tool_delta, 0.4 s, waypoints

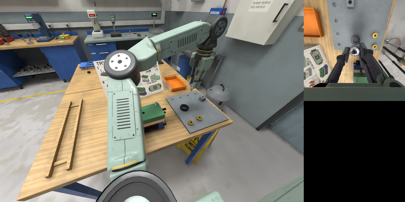R 223 297 463, 0 100 2, 35 1 -94, 26. Base. Camera 496, 0 68 74, 100 0 0

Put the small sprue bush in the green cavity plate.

R349520495499500500492 B500500500
